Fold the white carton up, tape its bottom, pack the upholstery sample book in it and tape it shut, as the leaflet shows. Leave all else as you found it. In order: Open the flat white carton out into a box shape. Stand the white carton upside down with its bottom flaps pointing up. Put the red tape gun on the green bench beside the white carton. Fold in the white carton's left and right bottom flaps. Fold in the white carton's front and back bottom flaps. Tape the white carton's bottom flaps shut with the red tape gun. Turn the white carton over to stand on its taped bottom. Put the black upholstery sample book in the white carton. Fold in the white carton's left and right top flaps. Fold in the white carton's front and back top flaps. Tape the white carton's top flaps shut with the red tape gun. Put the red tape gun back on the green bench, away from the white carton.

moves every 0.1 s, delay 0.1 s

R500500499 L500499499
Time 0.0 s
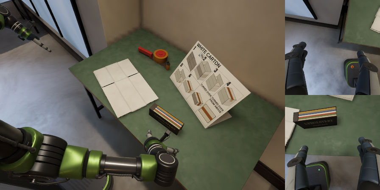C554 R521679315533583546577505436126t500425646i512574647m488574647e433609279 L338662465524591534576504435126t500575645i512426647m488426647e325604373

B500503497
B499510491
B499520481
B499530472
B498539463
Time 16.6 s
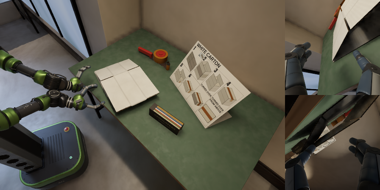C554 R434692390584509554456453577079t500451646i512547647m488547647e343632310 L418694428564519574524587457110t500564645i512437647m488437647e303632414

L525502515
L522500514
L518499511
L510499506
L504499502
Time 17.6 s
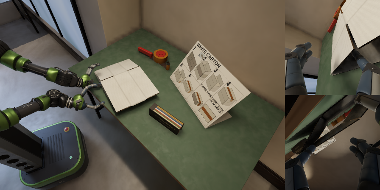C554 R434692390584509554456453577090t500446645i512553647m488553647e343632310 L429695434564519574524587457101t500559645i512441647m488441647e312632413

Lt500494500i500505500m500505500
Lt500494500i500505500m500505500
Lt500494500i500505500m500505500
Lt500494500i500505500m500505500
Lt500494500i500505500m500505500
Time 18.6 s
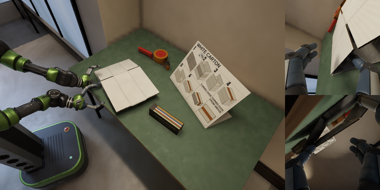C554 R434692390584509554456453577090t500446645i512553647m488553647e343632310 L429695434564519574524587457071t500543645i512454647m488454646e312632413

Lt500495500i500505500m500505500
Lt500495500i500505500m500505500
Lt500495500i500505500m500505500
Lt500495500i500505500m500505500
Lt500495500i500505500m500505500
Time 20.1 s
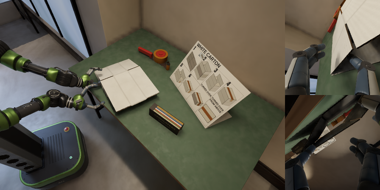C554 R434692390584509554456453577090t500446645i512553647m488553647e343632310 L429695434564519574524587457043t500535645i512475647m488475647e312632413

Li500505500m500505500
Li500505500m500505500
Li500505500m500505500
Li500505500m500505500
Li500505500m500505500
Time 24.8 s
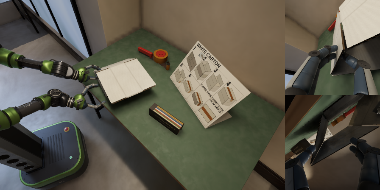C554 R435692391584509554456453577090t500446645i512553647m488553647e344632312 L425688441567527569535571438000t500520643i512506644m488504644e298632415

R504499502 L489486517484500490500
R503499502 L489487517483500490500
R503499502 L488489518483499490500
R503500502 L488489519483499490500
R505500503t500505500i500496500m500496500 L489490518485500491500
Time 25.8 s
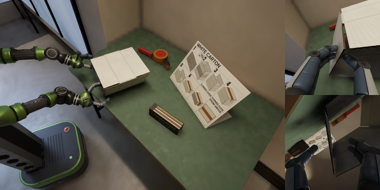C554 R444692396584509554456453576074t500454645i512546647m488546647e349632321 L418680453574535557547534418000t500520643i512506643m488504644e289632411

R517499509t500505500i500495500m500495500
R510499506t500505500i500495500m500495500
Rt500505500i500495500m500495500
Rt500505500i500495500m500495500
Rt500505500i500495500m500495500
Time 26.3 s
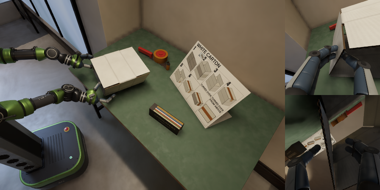C554 R450692400584509554456453577061t500462645i512539647m488539647e353631325 L418680453574535557547534419000t500520643i512506643m488504644e289632411

Rt500505500i500495500m500495500
Rt500505500i500495500m500495500
Rt500505500i500495500m500495500
Rt500505500i500495500m500495500
Rt500505500i500495500m500495500
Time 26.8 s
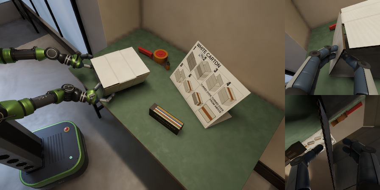C554 R450692400584509554456453577047t500469645i512532647m488532647e353631325 L418680453574535557547534419000t500520643i512506643m488504644e289632411

Rt500505500i500494500m500494500
Rt500505500i500494500m500494500 Li500509495m500516490
Rt500505500i500494500m500494500
Rt500505500i500494500m500494500
Rt500505500i500494500m500494500
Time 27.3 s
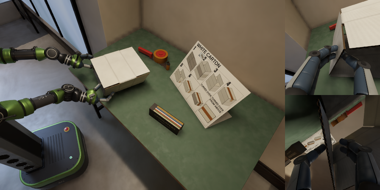C554 R450692400584509554456453577031t500476645i512524647m488524647e353631325 L418680453574535557547534419000t500520643i512506644m488504644e289632411

Rt500505500i500494500m500494500
Rt500505500i500494500m500494500
Rt500505500i500494500m500494500
Rt500505500i500494500m500494500
Rt500499500i500494500m500494500
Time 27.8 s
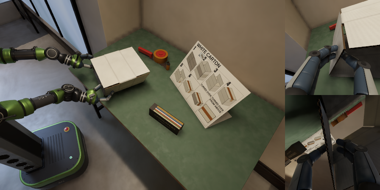C554 R450692400584509554456453577016t500483646i512516647m488516647e353631325 L418680453574535557547534419000t500520643i512506644m488504644e289632411

Ri500494500m500494500
Ri500494500m500494500
Ri500494500m500494500
Rt500501500i500497500m500497500
Rt500508498i500495498m500495498
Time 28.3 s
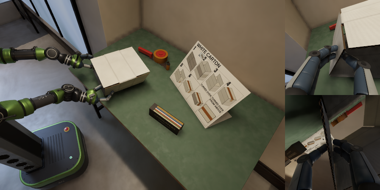C554 R450692400584509554456453577009t500481645i512507647m488507647e353631325 L418680453574535557547534419000t500520643i512506644m488504644e289632411

Rt500504500i500497499m500497499
Rt500501500i500499500m500499500
Rt500507497i500494497m500494497
R498498501496500498500t500515493i500488494m500487494 L497498504496500498500
R495496504490500494500t500520489i500484491m500484491 L492495511490500494500t500484494m500517489
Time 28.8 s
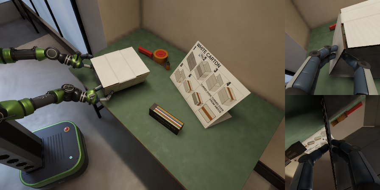C554 R450692400584509554456453577000t500486644i512503645m488504646e353631325 L418680453574535557547534419000t500520643i512506644m488504644e289632411

R494495506485500491500m500485492 L489492518485500491500
R493494507482500489500t500518491 L487491521483500490500
R493494507481500489500 L488487520483500491500
R493494508481500489500i500485493 L491483516483499494500
R493491505482500491500 L496474510485499500500
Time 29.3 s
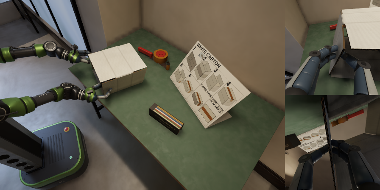C554 R448690403585510552451479585000t500488643i512503645m488503645e354630329 L414677460578538549549510413000t500520644i512506644m488504644e289631407

R495485503483500495500 L501466504487499506500
R497474498484500502500 L505460498489500512500
R499462493486500509500 L508457495489499515500
R500453489488500515500 L510457494490499517500
R502450489490500517500i500483491m500487493 L511459494490499518500
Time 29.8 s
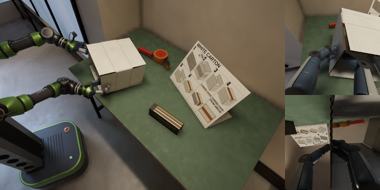C554 R446681402584524548450500587000t500488643i512503645m488501645e349632322 L415662461572557540549500413000t500520644i512506644m488504644e293632410

R504452489490500518500 L512463495490500518500
R505456491489500518500 L513467496489500518500
R506459491489500518500 L514470497489499518500
R507462492489499518500 L514473496489499518500
R508465492489499519500 L515475496490500518500
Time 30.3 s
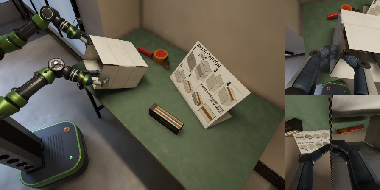C554 R448663398575551543451499587000t500488643i512503645m488502645e348632319 L420649459555577531549500413000t500520644i512506644m488504644e308632418

R509468492489499519500 L515477496490500518500
R510471493489500519500 L516480497490500518500
R512474493489500518500 L517484498490500518500
R513477494489500518500 L518487498490500518500
R513480494489500519500 L518490498490500518500
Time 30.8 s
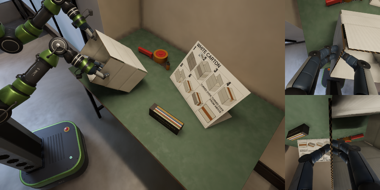C554 R453650395554578531450499587000t500488643i512503645m488502645e361629331 L428640458529594517550500413000t500520644i512506644m488504644e335625431

R514483495489500519500 L518493498490500518500
R514486495489500519500 L518496498490500517500
R515490495489500519500 L518499498490500517500
R516493495489500519500 L518502498490499517500
R517496496489499519500 L518505498490499518500
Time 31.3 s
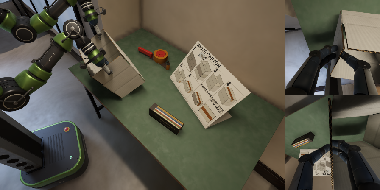C554 R458644393531593518451499587000t500488643i512503645m488502645e374623342 L435639457506600503549500413000t500520644i512506644m488504644e350616437

R517499496489499519500 L518508498490499518500
R517502497489500519500 L518511498490500517500
R518506497489500518500 L517514498490500517500
R514505497491495514500 L511512499492495513500
R507503497494488508500 L501507499495488507500
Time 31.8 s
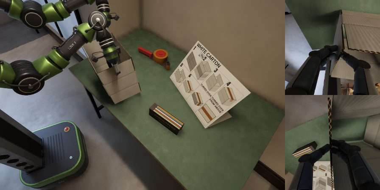C554 R466646392500600500450500587000t500488643i512503645m488502645e393608353 L443644456476596486550500413000t500520644i512506644m488504644e369596444

R501501496497482502500 L492503500497481502500
R497500497499478499500 L487501500499478499500
R496499497499477498500 L487500501499477499500
R497500498499477499500 L489500501499478499500m500518488
R499501498499478499500 L491501502499478499500
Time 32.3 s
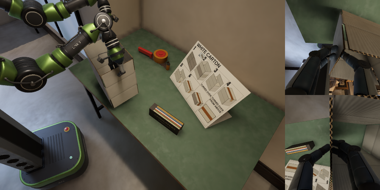C554 R467646390497600495428501569000t500488643i512503646m488501645e390611351 L440646456478594475572498431000t500520644i512506644m488504644e361605444

R500502498499478499500 L491502502499478499500
R500501498499478499500 L490502501499477499500
R498501498499477499500 L489501501499477500500
R498500498500477499500t500517492i500482490 L488500501499477500500
R497500498500477499500 L489500501499478500500
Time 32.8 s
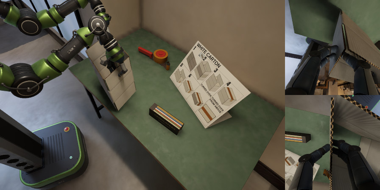C554 R467647390500600493409503542000t500488643i512504646m488501645e386615348 L437647457489594468591497458000t500520644i512506644m488504644e351614442

R498500498500478499500 L489501500499478499500
R499501497499478499500 L490501501499478499500
R499501498499478499500 L490501501499477499500
R499501498499478499500 L490501501499477500500
R498500498500487499500 L493501500500486500500
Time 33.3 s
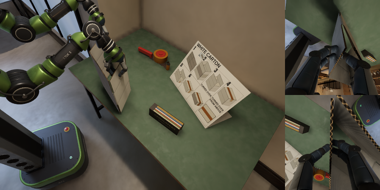C554 R467648390503600492401504513000t500487644i512503645m488501645e383618344 L433647457500594465599495487000t500520644i512506644m488504644e343619438

R499499498501501500500i500481490m500489494 L499500499501501500500i500507496
R499499498501514500500 L506499499501514501500
R500500499501520501500 L509499498501520501500
R501500500501522500500 L510499498501522501500
R500499501501522500500 L509498497501522501500
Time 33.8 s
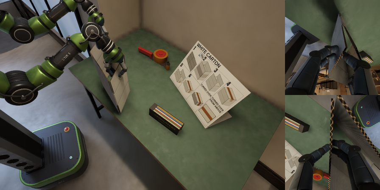C554 R467648389502600492402504518000t500487644i512503645m488501645e384617345 L434648457498594465598496482000t500521644i512507644m488504644e345618439

R499498500501522500500 L509497496501522500500
R499498500501522500500 L508497496502522500500
R499498499501522501500 L508498496502522500500
R500499499501522501500 L509498496501522501500
R500499500501522501500 L509498496501522501500
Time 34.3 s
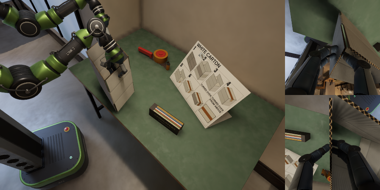C554 R467648390499600493413503550000t500487644i512503645m488501645e388614349 L438647456486594470587497450000t500521644i512506644m488505644e355610442

R500499500501522500500 L509498496501522501500
R500498500501522500500 L509498496501522500500
R499499499501522500500 L509498496501522500500
R499498499501522501500 L508498496501522500500
R499499499501522501500 L508498496501522501500
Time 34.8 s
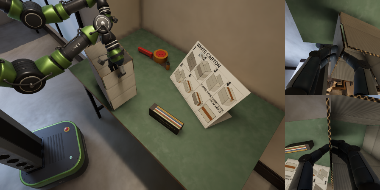C554 R467648390497600496432501574000t500487644i512503645m488502645e391610352 L441647455477595477568499427000t500521644i512506644m488505643e364602444

R500498499501517501500 L506498497501517501500
R499499499
Li500509494m500516489
hold
hold
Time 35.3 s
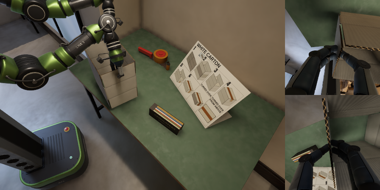C554 R467648390495600498450500587000t500487644i512502645m488502645e394607353 L444647455472594484550500414000t500521644i512506644m488506643e371594444

hold
hold
hold
hold
hold
R503500502500496500500 L493501497500496500500
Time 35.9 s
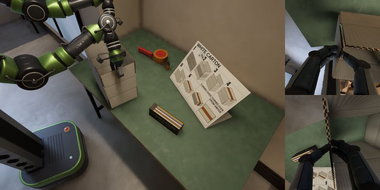C554 R467648390495600498450500587000t500487644i512502645m488502645e394607353 L444647455472595484550500414000t500521644i512506644m488506643e371594445

R507502505500491500500 L487503495500491500500
R510504507500487500500 L482505493500487500500
R511505508500486499500 L481505493500486500500
R511505508500486499500 L481505493500486500500
R510505507500487499500t500513494i500487493m500490495 L482505494500487500500t500487495i500507496m500512492
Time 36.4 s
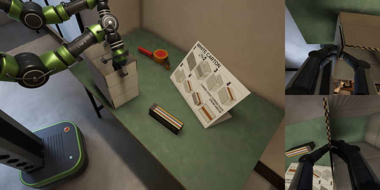C554 R471650393495600496438500578000t500487644i512502645m488502645e395606354 L439649453475595480562500422000t500521644i512506644m488506643e364603442

R507503505500491500500t500505498i500495498m500496498 L488504495500491500500t500496499i500503499m500504498
Rt500499500i500501500m500501500 Lt500501500i500499500m500499500
Rt500498500i500502500m500502500 Lt500502500i500497500m500498500
Rt500497500i500503500m500504500 L498503499t500503500i500496500m500497500
Rt500497500i500504500m500504500 Lt500504500i500495500m500496500
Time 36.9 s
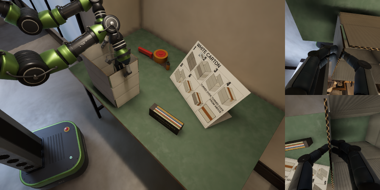C554 R474651395496600496430500572002t500485644i512504646m488504645e396604355 L435650451477595477570500429002t500523644i512504644m488504643e358609441

Rt500493501i500512501m500512501 Lt500506501i500485502m500484502
Ri500512501m500512501 Lt500506502i500481503m500481503
Rt500498501 Lt500502501
Rt500502500 Lt500498501i500490502m500490502
Rt500503500 Lt500494500
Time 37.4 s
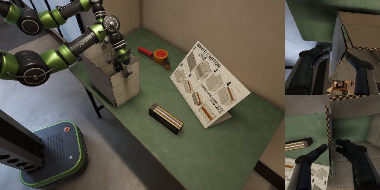C554 R473651395496600496430500572020t500479645i512517646m488517646e396604355 L435650451477595477570500428027t500529645i512485646m488484646e357609441

Ri500501500m500501500 Lt500493500
Lt500493500
Lt500494500i500499500
Rt500495500i500505500m500505500 Lt500502500i500493500m500494500
Rt500490500i500510500m500511500 Lt500509500i500489500m500490500
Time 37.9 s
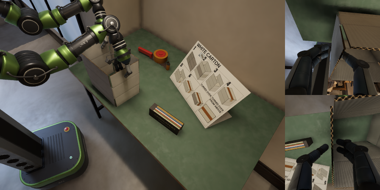C554 R474651395496600496430500572021t500481645i512518647m488518646e396604355 L435650451477595477570500428022t500521646i512481647m488481647e357609441

Rm500510500 Lt500509500
Lt500505500m500494500
hold
hold
Rt500495500i500505500m500504500 Lt500503500i500496500m500496500
Rt500489500i500511500m500510500 Lt500510500i500490500m500490500
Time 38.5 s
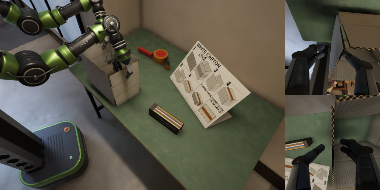C554 R474651395496600496430500572041t500471645i512528647m488529646e396604355 L435650451477595477570500428041t500529646i512471647m488472647e357609441

Ri500510500 Lm500490500
hold
hold
hold
R499498499501500499500 L499498499501500499500
R499491498505500495500 L499491499505500496500
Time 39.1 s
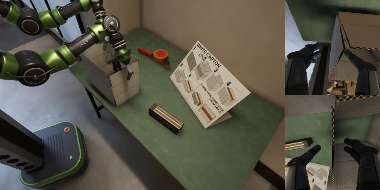C554 R474651395496600496430500572060t500461645i512538647m488538646e396604355 L435650451477595477570500428059t500539646i512462647m488462647e357609440

R498484498509500491500 L498484498509500491500
R497478497512500488500 L497478497512500488500
R497476497513500487500 L496476497512500487500
R497476497513500486500 L497475497513500487500
R498477498513500486500 L498476498513500487500
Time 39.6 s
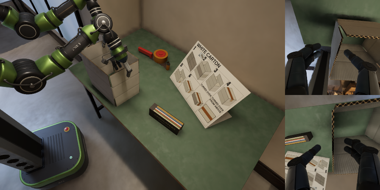C554 R473644394510599511430500572060t500461645i512538647m488538646e389613349 L435643451491599491570500429059t500539646i512462647m488462647e351615436

R498478498513500487500 L498476498513500486500
R498479498512500488500 L498478498512500487500
R498485498509500491500 L498484498508500491500
hold
R499497499
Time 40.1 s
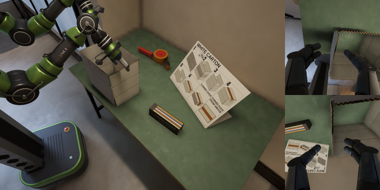C554 R473635394527592527430500572060t500461645i512538647m488538646e383619343 L435634451509599508570500429059t500539646i512462647m488462647e346619432

hold
hold
hold
R499499499 L482490506501504494500
L465481513502509488500
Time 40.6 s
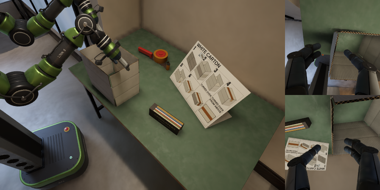C554 R474635394528592528430500572060t500461645i512538647m488538646e383619343 L435634451509599508570500428059t500539646i512462647m488462647e345620432

L453475518503511483500
L451474519503512482500
L453475519504511482500
L455476518506511482500
L457477517507510482500
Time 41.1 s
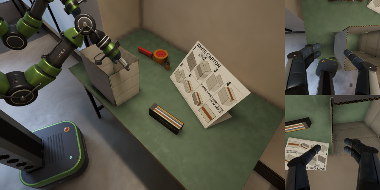C554 R473635394528592528430500572060t500461645i512538647m488538646e383619343 L416624459535593510556487418059t500539646i512462647m488462647e327627432

L458478515508509482500
L459478515509508482500
L460479515510508483500
L461480515511508483500
L462480515512507483500
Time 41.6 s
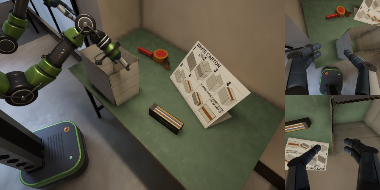C554 R473635394528592528430500572060t500461645i512538647m488538646e383619343 L399614466561578515540486409059t500539646i512462647m488462647e313631427

L463481514512507483500
L463481513513506484500
L464482513514506484500
L467483512514505486500
L477488508510503490500
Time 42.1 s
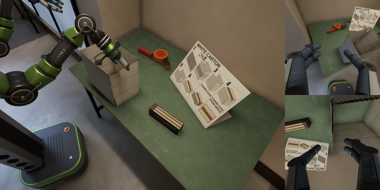C554 R473635394528592528430500572060t500461645i512538647m488538646e383619343 L385606472578559520529494404059t500539646i512462647m488462647e305632422

hold
hold
hold
hold
L499499499
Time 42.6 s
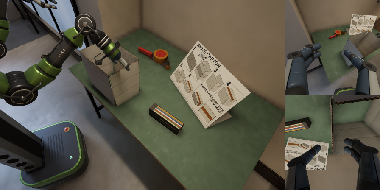C554 R474635394528592528430500572060t500461645i512538647m488538646e383619343 L380603475584550523526500403059t500539646i512462647m488462647e303632419

B502496503
B507491507
B512484513
B517477518
B522471524
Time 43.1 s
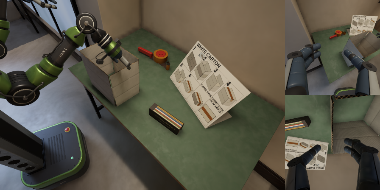C554 R475634396528592528429500570060t500461645i512538647m488538646e387619343 L380603474583550524528500404059t500539646i512462647m488462647e306632417

B526465529
B530460533
B534456537
B538453540
B540449543
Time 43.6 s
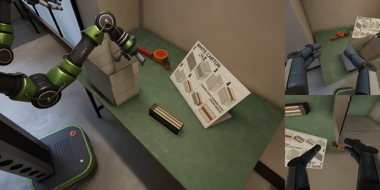C554 R494635404524592531421500561060t500461645i512538647m488538646e415618340 L389603470579550535540500408059t500539646i512462647m488462647e324632403

B542446545
B544444547
B545443548
B545443548
B545443548
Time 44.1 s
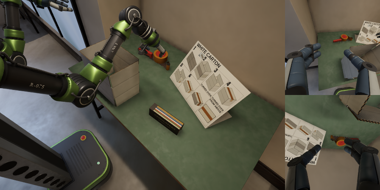C554 R516635419518592535411500546060t500461645i512538647m488538646e450618343 L402603466572550548555500416059t500539646i512462647m488462647e349632389

B544444547
B542446546
B540449543
B537452540
B534456536
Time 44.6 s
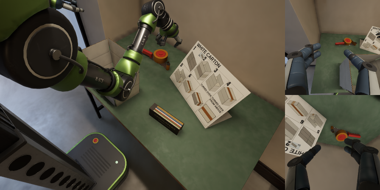C554 R536635437512592537405500531060t500461645i512538647m488538646e482619351 L415603465563550559568500427059t500539646i512462647m488462647e375632380

B530461533
B526466529
B521472524
B517478518
B512484513
